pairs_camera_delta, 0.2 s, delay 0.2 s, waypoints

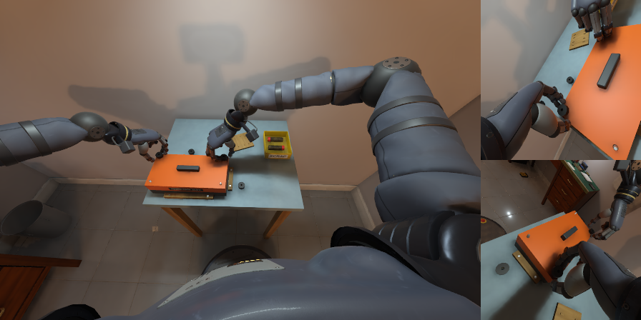R -63 -15 597, 7 54 84, -95 29 -10, 32, tips 15 22 124, 24 66 124, 6 71 125, -10 40 66, -21 39 60. L -309 -19 599, -4 62 78, -56 63 -54, 34, tips 15 -22 125, 24 -72 126, 6 -72 125, -10 -40 66, -22 -39 59. Base. Head -14 55. Camera 563, 0 -57 -82

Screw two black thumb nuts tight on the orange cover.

R: position x=-1 y=+1 z=-2 rotation rx=-0.6 ry=-19.0 rz=-27.8 grip=+2 thumb thumb_x=+0 thumb_y=-1 thumb_z=+0 index index_x=+0 index_y=+5 index_z=+1 middle middle_x=+0 middle_y=+0 middle_z=+0 ring ring_x=+0 ring_y=+0 ring_z=+0 little little_x=+0 little_y=+0 little_z=+0 | L: position x=+0 y=+0 z=-1 rotation rx=+0.0 ry=-18.7 rz=-26.8 grip=+1 thumb thumb_x=-1 thumb_y=+0 thumb_z=+0 index index_x=+0 index_y=+0 index_z=+0 middle middle_x=+0 middle_y=-1 middle_z=-1 ring ring_x=+0 ring_y=+0 ring_z=-1 little little_x=+0 little_y=+0 little_z=+0 | base forward=+0 left=+0 turn_left=+0.0 | head pan=+0.4 tilt=-0.1
